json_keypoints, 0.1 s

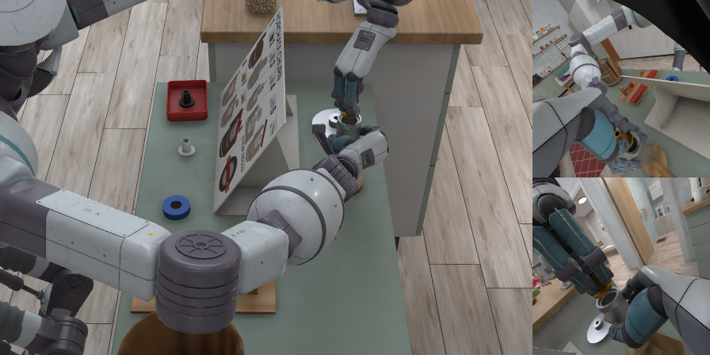R 800 80 898, -17 86 -49, 98 20 2, 41, tips 24 26 153, 30 87 154, 6 88 154. L 797 84 995, 0 -1 -100, 54 84 -1, 9, tips 21 -42 152, 31 -73 154, 5 -71 154. Base. Camera 535 -1176 2013, 5 72 -70, 100 -7 0
{"right": {"points": [820.4, -22.3, 956.2, 770.0, 74.2, 897.2, 829.8, 86.6, 898.1], "thumb": [24.1, 25.9, 153.2], "index": [29.5, 86.9, 154.2], "middle": [6.2, 87.7, 153.6]}, "left": {"points": [796.1, 85.2, 1115.5, 804.5, 96.3, 995.4, 788.5, 71.6, 995.6], "thumb": [21.1, -41.9, 152.5], "index": [30.9, -72.9, 154.2], "middle": [5.0, -70.6, 154.1]}, "base": [0.0, 0.0, 0.000]}

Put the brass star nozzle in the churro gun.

{"right": {"points": [820.9, -21.6, 948.0, 776.5, 76.0, 889.2, 822.0, 85.6, 889.2], "thumb": [27.0, 76.0, 133.2], "index": [29.1, 54.2, 142.4], "middle": [6.6, 69.7, 147.8]}, "left": {"points": [798.1, 87.0, 1103.4, 803.8, 94.1, 983.4, 792.9, 77.3, 983.5], "thumb": [24.4, -68.5, 142.2], "index": [29.4, -53.6, 146.3], "middle": [6.4, -61.3, 149.7]}, "base": [0.1, 0.2, 0.000]}
